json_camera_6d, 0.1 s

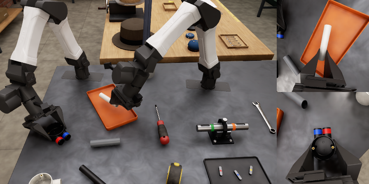R -292 143 793, 40 85 33, -58 51 -64, 64. L -99 35 877, -43 70 57, 65 -20 74, 19. Camera 636, 0 -77 -64
{"right": {"position": [-0.292, 0.143, 0.793], "rotation": [0.711, -0.069, -0.700, -0.576, 0.514, -0.636], "gripper": 0.064}, "left": {"position": [-0.099, 0.035, 0.877], "rotation": [-0.627, -0.687, 0.368, 0.647, -0.195, 0.737], "gripper": 0.019}}

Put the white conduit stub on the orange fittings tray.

{"right": {"position": [-0.291, 0.143, 0.793], "rotation": [0.710, -0.069, -0.700, -0.576, 0.515, -0.635], "gripper": 0.054}, "left": {"position": [-0.100, 0.045, 0.887], "rotation": [-0.630, -0.691, 0.354, 0.642, -0.207, 0.738], "gripper": 0.009}}
